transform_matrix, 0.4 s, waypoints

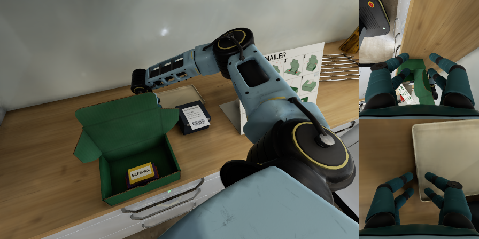R 573 -314 25, 25 -20 -95, -47 -88 6, 21, tips 19 -19 131, 19 19 131, -19 19 131, -19 -19 131. L 420 217 170, 21 -49 -84, 97 -2 25, 39, tips 18 28 131, 19 -27 131, -19 -27 131, -19 27 131. Base. Head -44 50. Camera 109 -53 569, 46 -45 -77, -69 -72 0
right matrix: 0.844 -0.474 0.250 0.573 -0.434 -0.878 -0.202 -0.314 0.315 0.062 -0.947 0.025; gripper: 0.021; thumb: 0.019 -0.019 0.131; index: 0.019 0.019 0.131; middle: -0.019 0.019 0.131; ring: -0.019 -0.019 0.131
left matrix: 0.142 0.968 0.208 0.420 0.870 -0.021 -0.493 0.217 -0.473 0.251 -0.845 0.170; gripper: 0.039; thumb: 0.018 0.028 0.131; index: 0.019 -0.027 0.131; middle: -0.019 -0.027 0.131; ring: -0.019 0.027 0.131
base: 0.000 0.000 0.000
head: -0.768 0.871

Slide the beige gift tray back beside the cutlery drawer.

right matrix: 0.844 -0.474 0.252 0.573 -0.433 -0.879 -0.201 -0.314 0.316 0.060 -0.947 0.023; gripper: 0.016; thumb: 0.019 -0.015 0.131; index: 0.019 0.014 0.131; middle: -0.019 0.015 0.131; ring: -0.019 -0.014 0.131
left matrix: 0.142 0.968 0.208 0.420 0.869 -0.021 -0.494 0.217 -0.473 0.251 -0.844 0.170; thumb: 0.018 0.027 0.131; index: 0.019 -0.028 0.131
head: -0.766 0.872
